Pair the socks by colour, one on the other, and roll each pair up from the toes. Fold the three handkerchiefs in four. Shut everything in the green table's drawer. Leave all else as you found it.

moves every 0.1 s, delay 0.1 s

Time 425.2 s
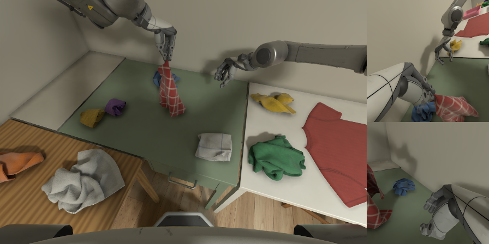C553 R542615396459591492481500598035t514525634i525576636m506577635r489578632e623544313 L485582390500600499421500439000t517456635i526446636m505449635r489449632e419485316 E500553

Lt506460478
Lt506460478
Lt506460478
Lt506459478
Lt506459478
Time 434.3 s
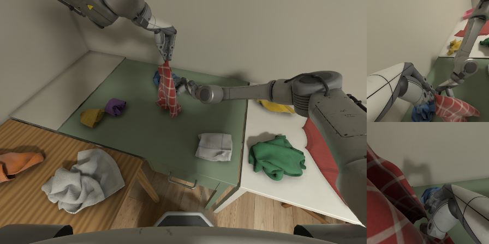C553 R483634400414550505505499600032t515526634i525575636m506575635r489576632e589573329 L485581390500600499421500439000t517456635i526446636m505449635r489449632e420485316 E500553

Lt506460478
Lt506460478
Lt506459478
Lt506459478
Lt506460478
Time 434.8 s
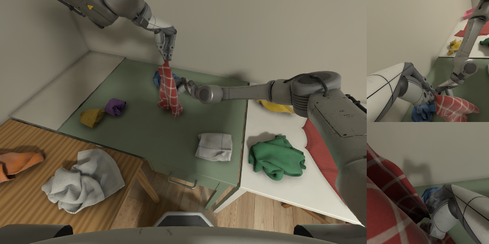C553 R483634400414550505505499600032t515526634i525575636m506575635r489576632e589573329 L485581390500600499421500439000t517456635i526446636m505449635r489449632e420485316 E500553

R499497497 Lt506460478
Lt506460478
Lt506459478
Lt506459478
Lt506460478
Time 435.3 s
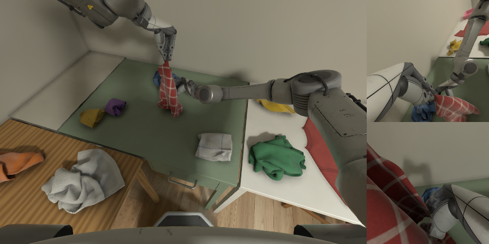C553 R483634400414550505505499600032t515526634i525575636m506575635r489576632e589572329 L485581390500600499421500439000t517456635i526446636m505449635r489449632e420485316 E500553

Lt506460478
Lt506460478
Rt500501500i500497500m500498500r500497500 Lt506459478
Rt501504500i500494500m500495500r500494500 Lt506459478
Rm500495500 Lt506460478
Rt501504500i500494500m500495500r500494500 Lt506460478
Rt500503501i500494500m500495500r500494500 Lt506460478
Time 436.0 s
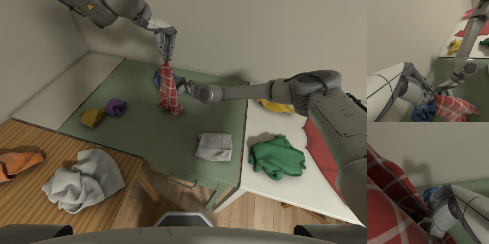C553 R483634400414550505505499600022t515530634i525568636m506569635r489569632e589572329 L485581390500600499421500439000t517456635i526446636m505449635r489449632e420485316 E500553

Rt500503501i500494500m500495500r500494500 Lt506459478
Rt501504500i500494500m500495500r500494500 Lt506459478
Rt501506500i500494500m500495500r500494500 Lt506460478
Rt501506500i500494500m500495500r500494500 Lt506460478
Rt501505500i500494500m500495500r500494500 Lt506460478
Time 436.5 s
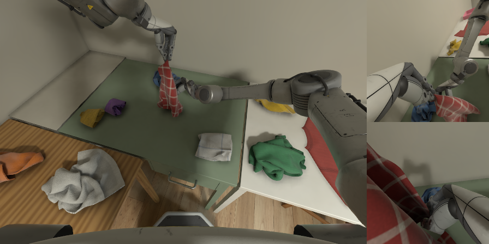C553 R483634400414550505505499600006t516537635i525559636m506561636r489559632e589572329 L485581390500600499421500439000t517456635i526446636m505449635r489449632e420485316 E500553

Rt501506500m500494500 Lt506459478
Rt501506500i499495499m500494500r500496500 Lt506459478
Rt501505500i499495499m500494500r500496500 Lt506460478
Rt501507499m500495499 Lt506460478
Rt501506499i500498499m500498499 Lt506460478
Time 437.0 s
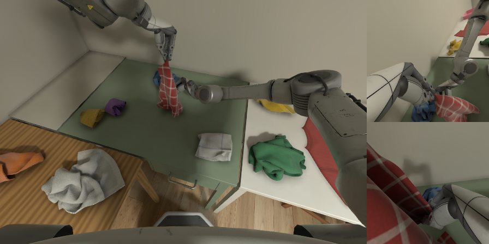C553 R483634400414550505505499600000t517541636i525554636m507554637r489552632e589572329 L485581390500600499421500439000t517456635i526446636m505449635r489449632e420485316 E500553

Rt502520493i497490496m500494496 Lt506459478
Rt504534484i495482492m499489494 Lt506459478
Rt506542477i493476488m499486492 Lt506460478
Rt505540478 Lt506460478
Rt505538479 Lt506460478
Rt505536479r500501500 Lt506459478
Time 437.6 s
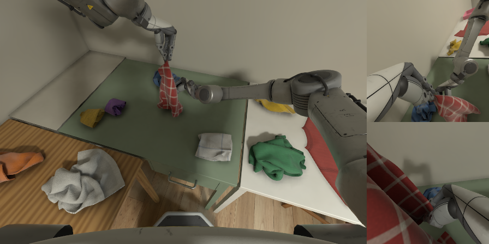C553 R483634400414550505505499600000t518548634i527555636m503550634r489550631e589572329 L485581390500600499421500439000t517456635i526446636m505449635r489449632e420485316 E500553

Rt505536480i492476488m503492495 Lt506459478
Rt505535480 Lt506460478
Rt505535480m501491495 Lt506460478
Rt505535480 Lt506460478
Rt505535480 Lt506459478
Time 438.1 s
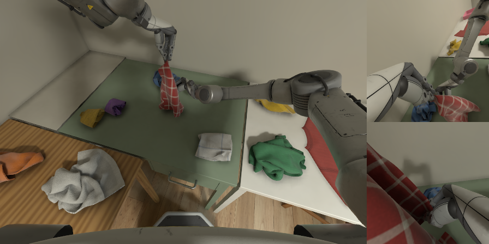C553 R483634400414550505505499600000t518548634i527556636m508551635r489551631e589572329 L485581390500600499421500439000t517456635i526446636m505449635r489449632e420485316 E500553

Rt505535480 Lt506459478
Rt505535480 Lt506460478
Rt505535480 Lt506460478
Rt505535480 Lt506460478
Rt505535480 Lt506459478
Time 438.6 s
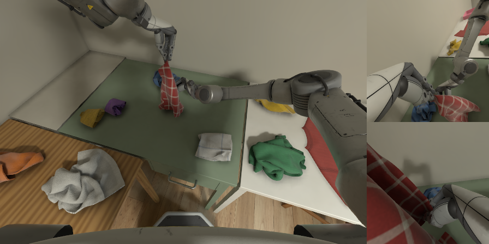C553 R483634400414550505505499600000t518549634i527556636m508551635r489551631e589572329 L485581390500600499421500439000t517456635i526446636m505449635r489449632e420485316 E500553

Rt505535480 Lt506459478
Rt505535480 Lt506460478
Rt505535480 Lt506460478
Rt505535480 Lt506460478
Rt505535480 Lt506459478
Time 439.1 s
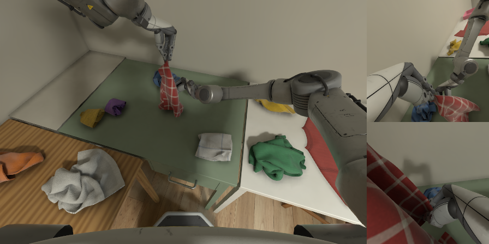C553 R483634400414550505505499600000t518549634i527556636m508551635r489551631e589572329 L485581390500600499421500439000t517456635i526446636m505449635r489449632e420485316 E500553

Rt505535480 Lt506459478
Rt505535480 Lt506460478
Rt505535480 Lt506460478
Rt505535480 Lt506460478
Rt505535480 Lt506459478
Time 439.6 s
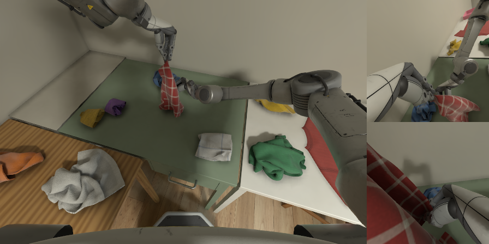C553 R483634400414550505505499600000t518549634i527556636m508551635r489551631e589572329 L485581390500600499421500439000t517456635i526446636m505449635r489449632e420485316 E500553

Rt505535480 Lt506459478
Rt505535480 Lt506460478
Rt505535480 Lt506460478
Rt505535480 Lt506460478
Rt505535480 Lt506459478
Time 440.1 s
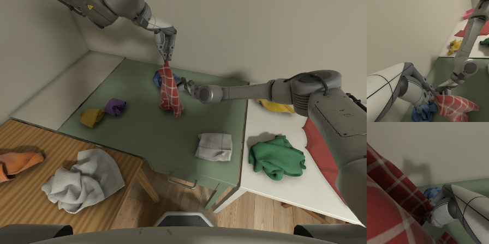C553 R483634400414550505505499600000t518549634i527556636m508551635r489551631e589572329 L485581390500600499421500439000t517456635i526446636m505449635r489449632e420485316 E500553

Rt505535480 Lt506459478
Rt505535480 Lt506460478
Rt505535480 Lt506460478
Rt505535480 Lt506460478
Rt505535480 Lt506459478
Rt504535480 Lt506459478
Rt504535480 Lt506460478
Rt504535480 Lt506460478
Rt504535480 Lt506460478
Rt504535480 Lt506459478
Rt504535480 Lt506459478
Rt504535480 Lt506460478
Rt504535480 Lt506460478
Rt504535480 Lt506460478
Rt504535480 Lt506459478
Rt504535480 Lt506459478
Rt504535480 Lt506460478
Rt504535480 Lt506460478
Rt504535480 Lt506460478
Rt504535480 Lt506459478
Rt504535480 Lt506459478
Rt504535480 Lt506460478
Rt504535480 Lt506460478
Rt504535480 Lt506460478
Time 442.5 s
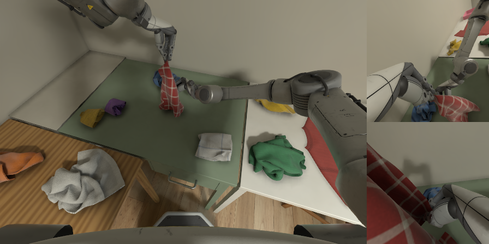C553 R483634400414550505505499600000t518549633i527556636m508551635r489551631e589572329 L485581390500600499421500439000t517456635i526446636m505449635r489449632e420485316 E500553

Rt504535480 Lt506460478
Rt504535480 Lt506460478
Rt504535480 Lt506460478
Rt504535480 Lt506460478
Rt504535480 Lt506460478
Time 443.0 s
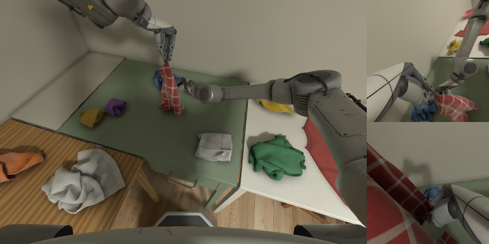C553 R483634400414550505505499600000t518549633i527556636m508551635r489551631e589572329 L485581390500600499421500439000t517456635i526446636m505449635r489449632e420485316 E500553

Rt504535480 Lt506460478
Rt504535480 Lt506460478
Rt504535480 Lt506460478
Rt504535480 Lt506460478
Rt504535480 Lt506460478
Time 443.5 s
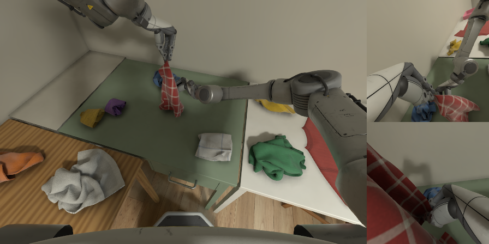C553 R483634400414550505505499600000t518549633i527556636m508551635r489551631e589572329 L485581390500600499421500439000t517456635i526446636m505449635r489449632e420485316 E500553

Rt504535480 Lt506460478
Rt504535480 Lt506460478
Rt504535480 Lt506460478
Rt504535480 Lt506460478
Rt504535480 Lt506460478
Rt504535480 Lt506460478
Rt504535480 Lt506460478
Rt504535480 Lt506460478
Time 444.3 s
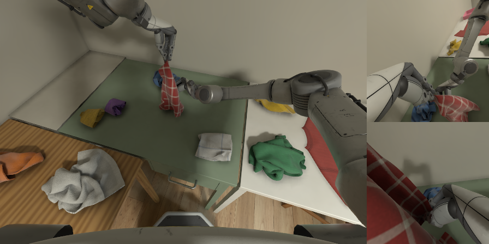C553 R483634400414550505505499600000t518549633i527556636m508551635r489551631e589572329 L485581390500600499421500439000t517456635i526446636m505449635r489449632e420485316 E500553

Rt504535480 Lt506460478
Rt504535480 Lt506460478
Rt504535480 Lt506460478
Rt504535480 Lt506460478
Rt504535480 Lt506460478
Rt504535480 Lt506460478
Rt504535480 Lt506460478
Rt504535480 Lt506460478
Rt504535480 Lt506460478
Rt504535480 Lt506460478
Rt504535480 Lt506460478
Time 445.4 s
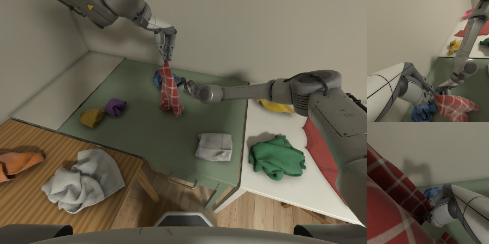C553 R483634400414550505505499600000t518549633i527556636m508551635r489551631e589572329 L485581390500600499421500439000t517456635i526446636m505449635r489449632e420485316 E500553

Rt504535480 Lt506460478
Rt504535480 Lt506460478
Rt504535480 Lt506460478
Rt504535480 Lt506460478
Rt504535480 Lt506460478
Rt504535480 Lt506460478
Rt504535480 Lt506460478
Rt504535480 Lt506460478
Rt504535480 Lt506460478
Rt504535480 Lt506460478
Rt504535480 Lt506460478
Rt504535480 Lt506460478
Rt504535480 Lt506460478
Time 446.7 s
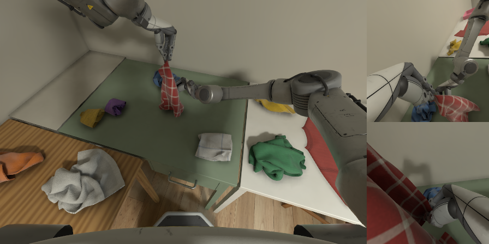C553 R483634400414550505505499600000t518549633i527556636m508551635r489551631e589572329 L485581390500600499421500439000t517456635i526446636m505449635r489449632e420485316 E500553

Rt504535480 Lt506460478
Rt505535480 Lt506460478
Rt505535480 Lt506460478
Rt505535480 Lt506460478
Rt505535480 Lt506460478
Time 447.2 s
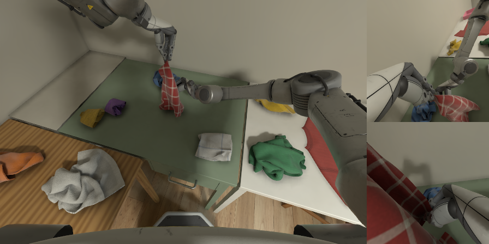C553 R483634400414550505505499600000t518549634i527556636m508551635r489551631e589572329 L485581390500600499421500439000t517456635i526446636m505449635r489449632e420485316 E500553

Rt505535480 Lt506460478
Rt504535480 Lt506460478
Rt504535480 Lt506460478
Rt504535480 Lt506460478
Rt504535480 Lt506460478
Rt504535480 Lt506460478
Rt504535480 Lt506460478
R503497495499499498500t504535480 L497499498500501500500t506460478
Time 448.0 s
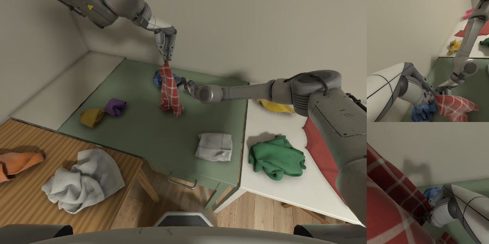C553 R483634400414550505505499600000t518549634i527556636m508551635r489551631e589572329 L485581390500600499421500439000t517456635i526446636m505449635r489449632e420485316 E500553

R508496493498499495500t504535480 L494499498500503500500t506460478
R511494491497499493500t504535480 L492498498501505500500t506460478
R513493490496499492500t504535480 L491498498500505500500t506460478
R514491489495499491500t504535480 L490498497500506500500t506460478
R515489489495498490500t504535480 L489498497500506500500t506460478
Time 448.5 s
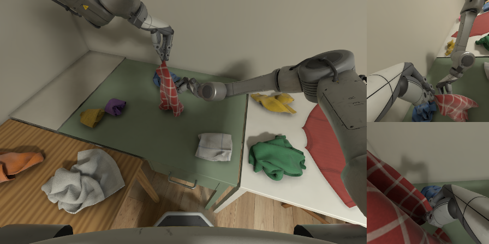C553 R489633396419559501504504600000t518549633i527556636m508551635r489551631e590554332 L482581389500600500417500444000t517456635i526446636m505449635r489449632e415487315 E500553

R515487488495498489500t504535480 L487498497500507500500t506460478e486511503
R515485487495498489500t504535480 L487499497500507500500t506460478e485513503
R514482486495498488500t504535480 L486498497500507500500t506460478e486513503
R514480486494498487500t504535480 L487498497500508500500t506460478
R513477486494498487500t504535480 L487497497500508500500t506460478
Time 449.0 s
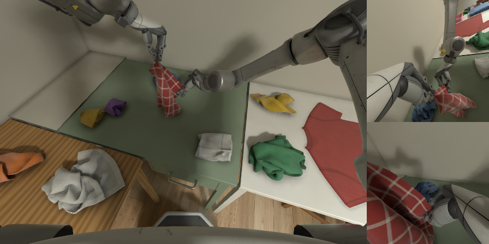C553 R497626389432573493503513599000t518549633i527556636m508552635r489551631e584526333 L475581388500600500410500455000t517456635i526446636m505449635r489449632e407491315 E500553

R512475485493497486500t504535480 L486498497500508500500t506460478e488513503
R510473485493497486500t504535480 L486498497500508500500t505460478e486516503
R508472486493497486500t504535480 L486498497500508500500t505460478e486517503
R506471486494497486500t504535480 L486498497499509500500t505460478e488516503
R504469486494498487500t504535480 L486498497499509500500t505460478e490515503
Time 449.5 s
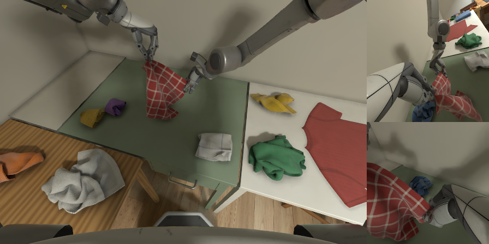C553 R504613382452585481503523597000t518549633i527556636m508552635r489551631e574500327 L467580387500600500405500470000t517455635i526446636m505449636r489449632e400497314 E500553

R503468487494498487500t504534480e483470487 L486498497500508500500t505460478e491513502
R501468487493497487500t504534480e488477488 L487499497500508500500t505460478e492512502
R499468488494497487500t504534480m497488493e492483490 L488498497500507500500t505460478e493512503
R498469489494498488500t504534480e495489493 L488499497500507500500t505460478e494512503
R497469491494498489500t504534480e497493495 L489498497500507500500t505460478e495512503
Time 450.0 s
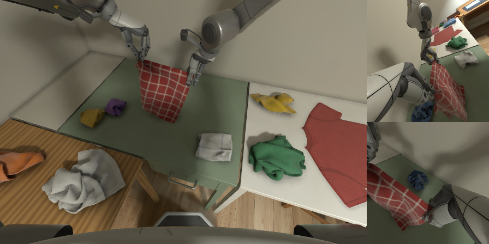C553 R506598376473592470506532594000t518550633i527556636m508553636r489551631e568486320 L460580386500600500401500484000t518455635i526446636m505449636r489449632e394502314 E500553

R495469491495498489500t504534480e497497498 L490498497500507500500t505460478e496511503
R493472492495498490500t504534480e496499500 L491498498500506500500t505460478e498509503
R493473493495498491500t504534480e494501502 L491498498500505500500t505460478e500507504
R493476493496498492500t504534481e494503503 L492499498499505501500t505460478e501506504
R494480494497498493500t504534480e495504504 L494498498500504501500t505460478
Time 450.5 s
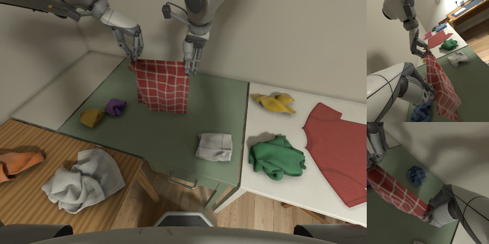C553 R504583372490592462510539591000t519550633i527557636m508553636r489551631e566483318 L454579386501600500400500495000t518455635i526446636m505449636r489449632e392505314 E500553

R497488496498499496500t504534480e496505504 L497498498500503500500t505460478
R500495498t504534480 Lt505460478
Rt504534480 Lt505460478
R501499499t504534480 Lt505460478
Rt504534481 Lt505460478
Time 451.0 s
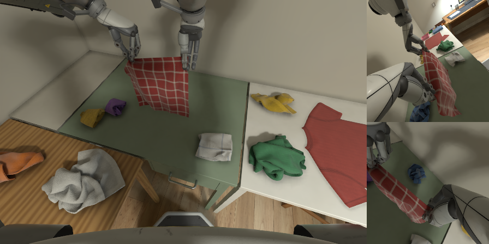C553 R502578370495591460511541591000t519550633i527556636m508553636r489551631e565484318 L453579385500600500400500499000t518455635i526446636m505449636r489449632e391506314 E500553

Rt504534480 Lt505460478
R502500499t504534480 L501499499t505460478
R503500500t504534480 L502499499t505460478
Rt504534480 Lt505460478
Rt504534480 Lt505460478
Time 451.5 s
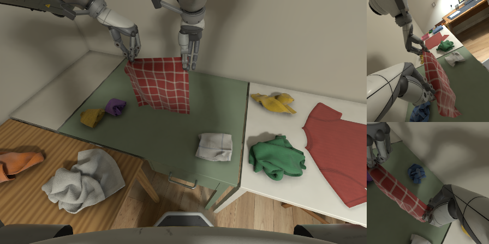C553 R503579371495591460511541591000t519550633i527556636m508553636r489551631e565484318 L453579385500600499400500499000t518455635i526446636m505449636r489449632e392506314 E500553

Rt504534480 Lt505460478
Rt504534480 Lt505460478
Rt504534480 Lt505460478
Rt504534480 Lt505460478
Rt504534480 Lt505460478
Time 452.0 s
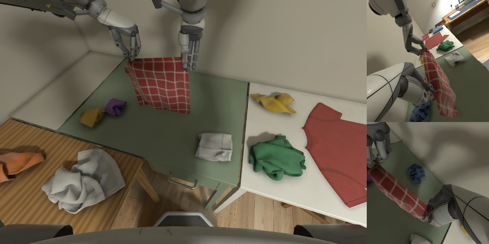C553 R503579371495591460511541591000t519550633i527556636m508553636r489551631e565484318 L453579385500600500400500499000t518455635i526446636m505449636r489449632e392506314 E500553

Rt504534480 Lt505460478
Rt504534480 Lt505460478
Rt504534480 Lt505460478
Rt504534480 Lt505460478
Rt504534480 Lt505460478
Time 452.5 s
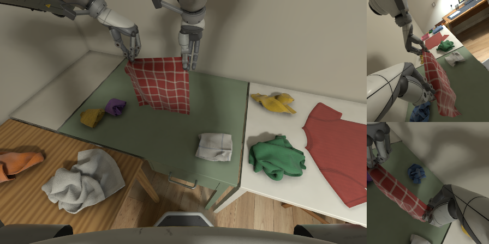C553 R503579371495591460511541591000t519550633i527556636m508553636r489551631e565484318 L453579385500600500400500499000t518455635i526446636m505449636r489449632e392506314 E500553

Rt504534480 Lt505460478
Rt504534480 Lt505460478
Rt504534480 Lt505460478
Rt504534480 Lt505460478
R501502499t504534480 L501501500t505460478
R502515501t504534480e502517512 L503510504t505460478
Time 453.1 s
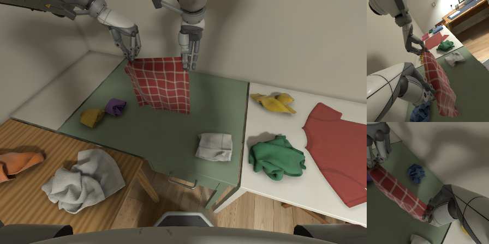C553 R503579371495591460511541591000t519550633i527556636m508553636r489551631e565484318 L453579385500600500400500499000t518455635i526446636m505449636r489449632e392506314 E500553

R503529503t504534480e502525517 L504519508t505460478
R503534504t504534480 L504523508t505460478
R501529501t504534480 L502521504t505460478
R499520493t504534480 L500516495t505460478
R497514486t504534480 L497512486t505460478
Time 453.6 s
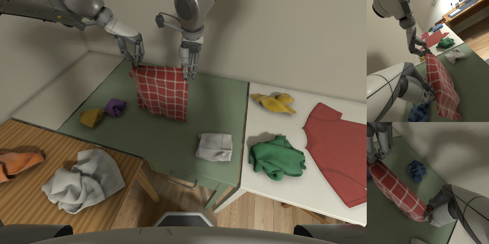C553 R503593372495591459511541590000t519550633i527556636m508552635r489551631e565493323 L454589388500600499400500499000t518455635i526446636m505449636r489449632e393512317 E500553

R496510479t504534480 L494509479t505460478
R494509474t504534480 L493509474t505460478
R493510472t504534480i492474487 L493510472t505460478
R492511471t504534480 L492511471t505460478
R492515471t504534480e484498499 L492514471t505460478
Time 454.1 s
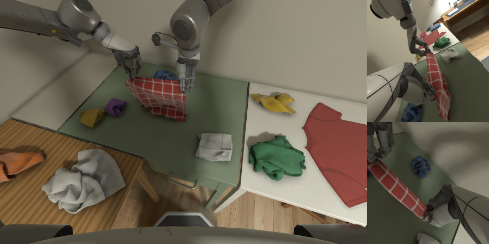C553 R500599360495591460511541591000t519550633i527557636m508552635r489551631e561490323 L451595377500600500400500499000t518455635i526446636m505449636r489449632e384512311 E500553

R493518472t504534480i492474487 L493518472t505460478
R493521472t504534480e487508505 L493522472t505460478
R493524472t504534480e488512507 L493524472t505460478
R494525473t504534480 L493523473t505460478
R494523475t504534480 L493523474t505460478
